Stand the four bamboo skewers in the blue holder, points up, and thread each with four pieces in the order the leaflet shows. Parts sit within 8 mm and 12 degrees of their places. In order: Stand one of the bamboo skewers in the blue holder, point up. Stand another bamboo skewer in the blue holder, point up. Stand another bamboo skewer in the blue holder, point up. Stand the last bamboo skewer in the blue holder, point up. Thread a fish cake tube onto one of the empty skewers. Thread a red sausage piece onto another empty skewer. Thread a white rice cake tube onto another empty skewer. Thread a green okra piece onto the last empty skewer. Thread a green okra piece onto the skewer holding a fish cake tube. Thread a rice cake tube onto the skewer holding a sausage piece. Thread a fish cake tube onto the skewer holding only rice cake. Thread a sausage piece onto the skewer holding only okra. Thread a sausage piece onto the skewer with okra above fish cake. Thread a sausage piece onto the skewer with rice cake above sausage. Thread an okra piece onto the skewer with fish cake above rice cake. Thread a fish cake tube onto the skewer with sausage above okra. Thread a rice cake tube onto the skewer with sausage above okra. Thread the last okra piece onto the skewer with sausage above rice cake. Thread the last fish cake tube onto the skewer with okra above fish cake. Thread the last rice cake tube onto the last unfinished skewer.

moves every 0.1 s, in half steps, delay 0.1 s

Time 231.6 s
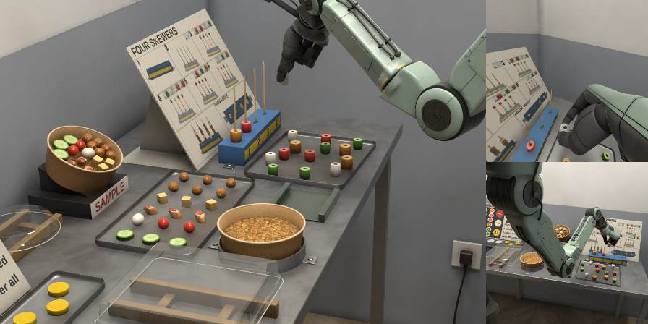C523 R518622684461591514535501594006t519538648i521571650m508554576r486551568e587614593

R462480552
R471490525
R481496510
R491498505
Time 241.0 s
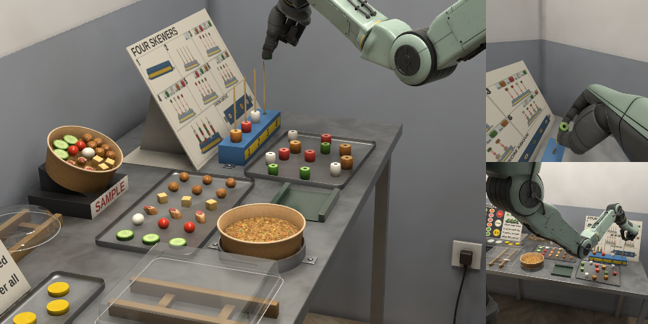C523 R512621709460591514535501594006t520538648i522572650m508554576r486552568e581598609

R496522502
R500532500502500501500
R501554498
R501572498
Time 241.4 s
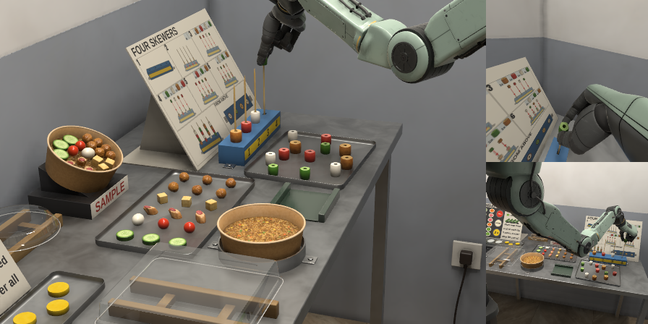C523 R511627709460591514534500594006t520538648i522572650m508554576r486552568e582600608

R503582500
R503582500
R503578500
R503566500
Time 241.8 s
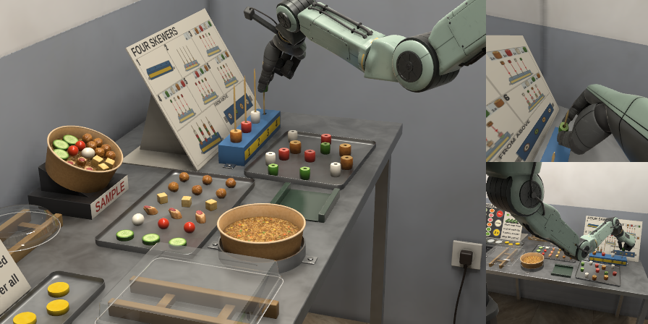C523 R512646709460591514534500594006t520538648i522572650m508554576r486552568e584603606

R501546498t505515496
R501528498
R500512500
R500504500
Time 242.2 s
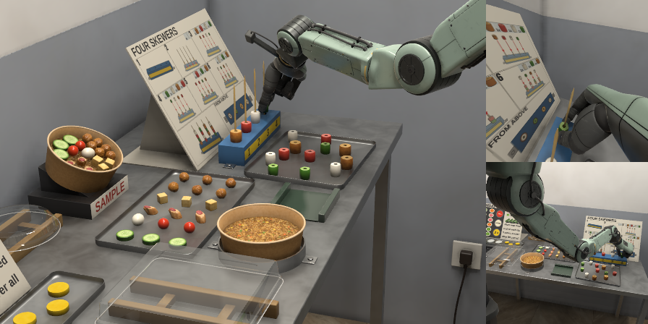C523 R512655709460591514534500594007t522538649i522572650m508554576r486552568e584603605

hold
hold
Rt501512497i501489497
R500502500t500504499i500496499
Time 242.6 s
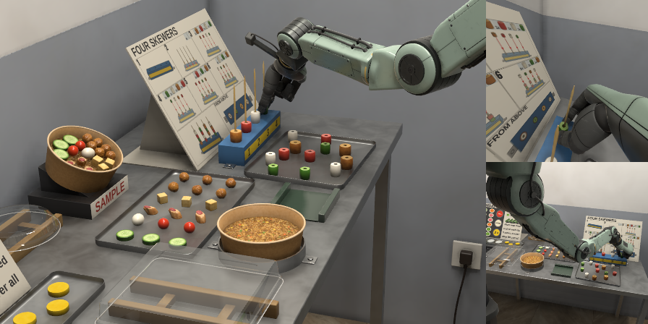C523 R512655709460591515535500594007t522537649i522572650m508554576r486552568e584603605

Rt500499500i501500500
Ri501500500
Rt500499500i500500499
Ri499501500
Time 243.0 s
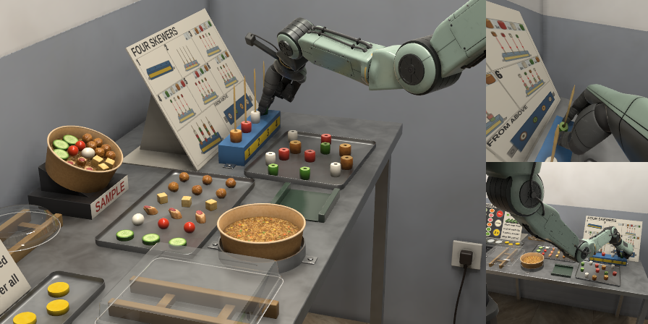C523 R512655709460591515535500594010t522535649i522574651m508554576r486552568e584603605

Rt500498500i499503500
R503498500t500496500i499506500m500499503r500499503
R514486493t499496500m500499504r500499506
R527474483500498500500t498499500i499503500m500499509r500499506
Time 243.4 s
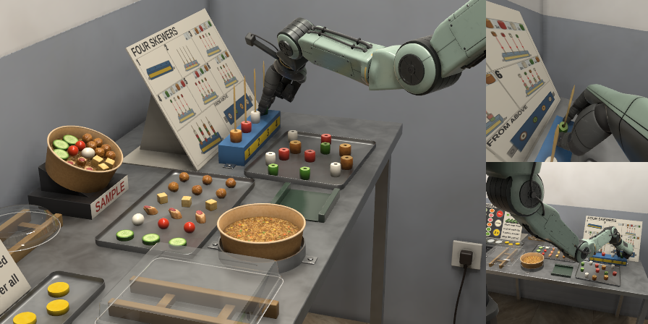C523 R513654708460591515535500594015t521532649i521579650m508553579r487551571e585605605

R531478463500490500500m500500506r500499507
R526490444500482500500m500501505r500499505
R522500427500478500500m500500503r500498505
R519506414500472500500m500500503
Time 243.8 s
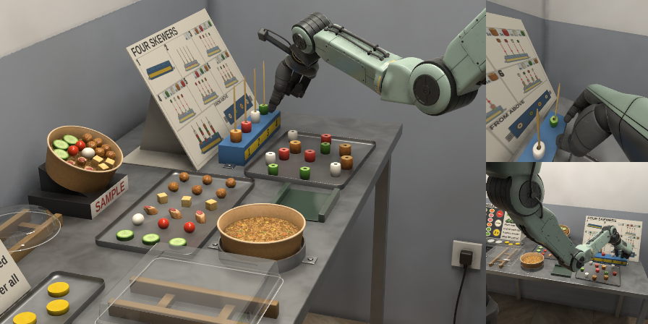C523 R519651697459591511524500597016t520532649i520580650m508553586r487549578e594616595

R517510408498470499500
R518510406497468500500m499500502
R518512406497468500500
R518512406499468502500m500499502
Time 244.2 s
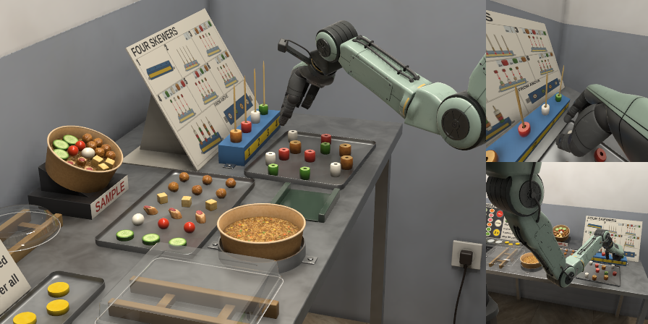C523 R523653676458591501501500600015t520532649i520580650m508553588r487548580e605627582

R515510406499468502500
R515512406498468499500m500500501
R515512406498468499500
R517512405499468502500
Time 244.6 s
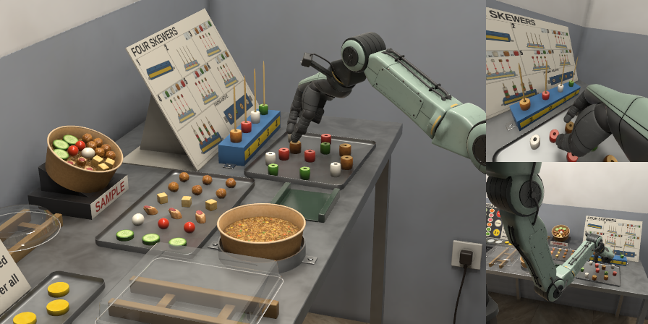C523 R527655657459591492480499598015t520532649i520580650m508552590r487548580e615632569

R517510408497470500500
R515510413497472500500
R512508429497476500500
R507506451497482500500
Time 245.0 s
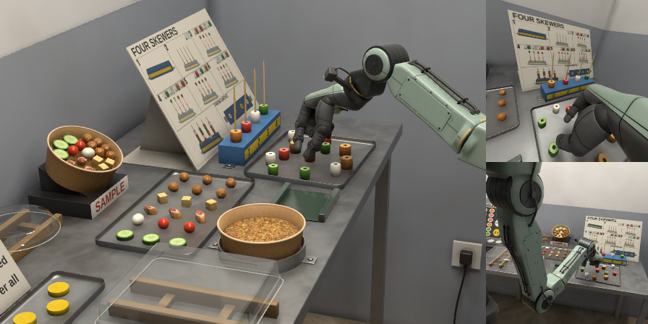C523 R531658637462591483460500592015t520532649i520580650m508552590r487548580e623635559

R503504471499488502500
R502504486
hold
hold
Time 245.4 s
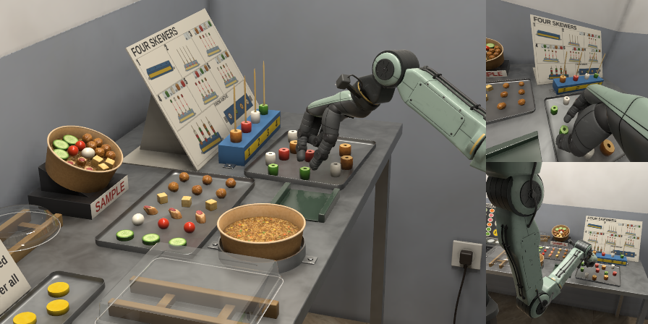C523 R531658631462591480454500589015t520532649i520580650m508552590r487548580e625636557

hold
R496512507
R493524515
R495530512
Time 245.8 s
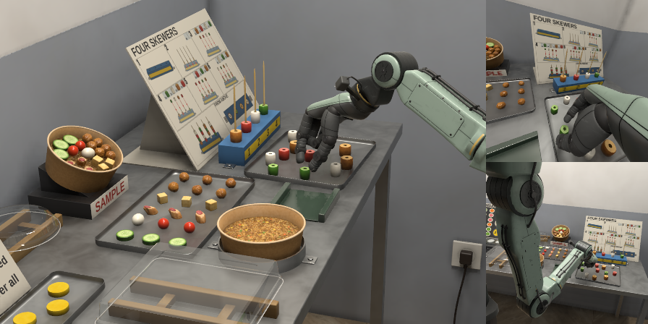C523 R530662633462590480453500588015t520532649i520580650m508552590r487548580e625635558

R499528504
R500518500
hold
hold
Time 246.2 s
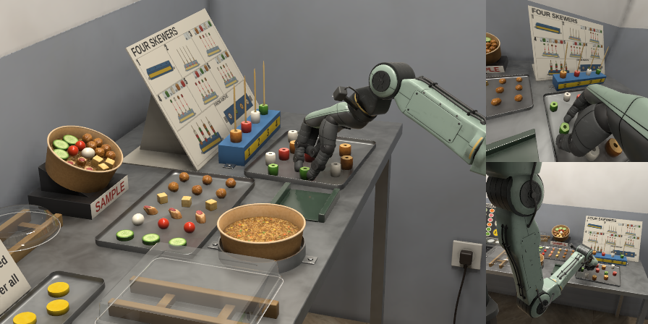C523 R530665633462590480453500589015t520532649i520580650m508552590r487548580e625635557

Rt500502500i500497500
R500502500t500506500i501494500
Ri501493500
Rt500505500i501493500
Rt500501499i500498499
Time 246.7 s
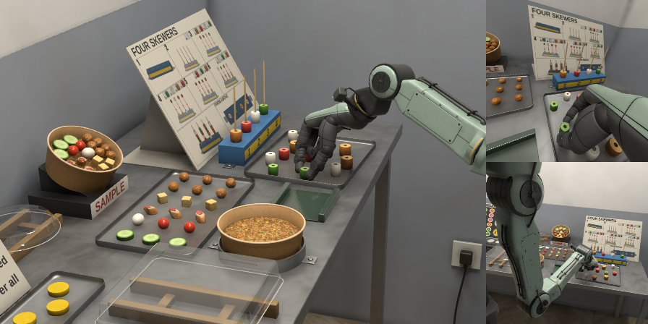C523 R530665633462590480454500589008t520537649i521574651m508553590r487548580e625635557

R500496500t501507498i501493498m500500498r500500499
R500474500t501513496i501488496m500499496r500500496
R497448503500502500500t501516495i502485495
R487424513500512500500m500500496r500500496
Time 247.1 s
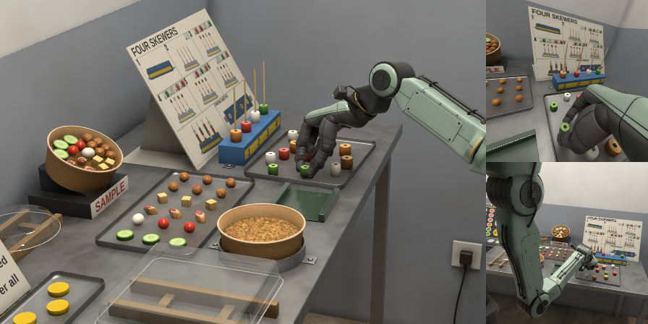C523 R530661634462590480454500589005t519538648i521573650m508552587r487548577e624635558

R476414522498522499500t502515496i502485495m500500496r500500497
R469422531498528499500t503514496m500500496r500500497
R462438536500534500500m500500496r500501497
R461448538501536498500m500500496r500501497
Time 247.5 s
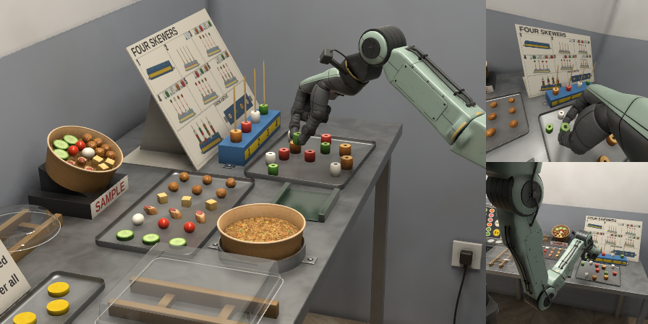C523 R525644640459590487471500596005t519539648i521572650m508552582r487548573e614633566

R462452536501536498500
R462456536500536500500m500500497r500501497
R459456536500536500500
R458456538501536498500m500501497r500501498
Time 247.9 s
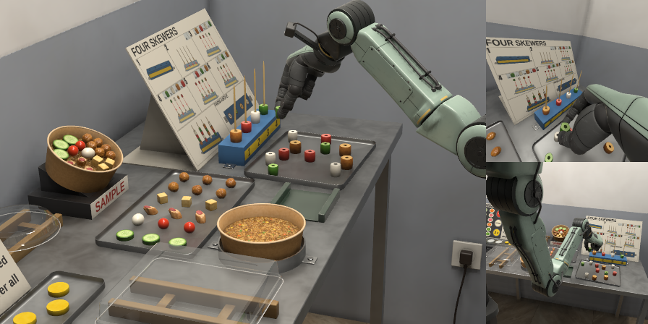C523 R516634648457590499499501600005t519539648i521572650m508552578r487550569e600628574

R458456538501536498500
R455456538500534500500m500501498r500502499
R451460537500532500500
R459474528501522498500
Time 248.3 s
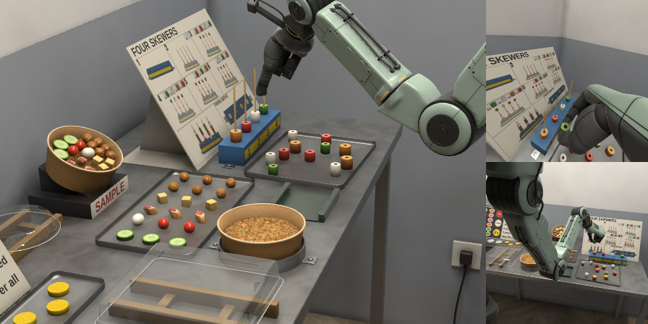C523 R505623659459591511529501596005t519539648i521572650m508554575r487552568e584618581

R470486517501510498500
R482494509502504501500
R491496505502502501500
R495498503
